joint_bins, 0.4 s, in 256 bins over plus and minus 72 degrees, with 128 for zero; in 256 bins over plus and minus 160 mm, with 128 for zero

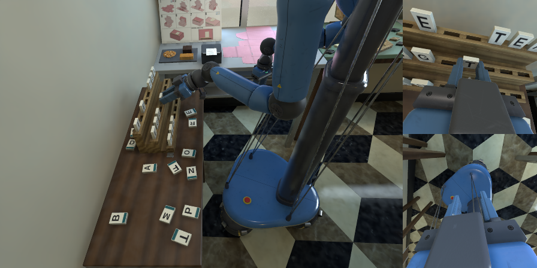R joints -6 -40 114 0 -70 35, 186 -205 804, 7 1 -100, -48 -87 -4, 44. L joints -26 -15 104 -54 -55 68, 491 182 939, 80 35 -49, 40 -92 0, 31. Torso joints 787. Base. Camera 26 763 1489, 32 -60 -73, -91 -42 -5

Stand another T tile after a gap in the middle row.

128 128 128 128 128 128 118 128 128 128 128 128 128 124 128 128 128 128
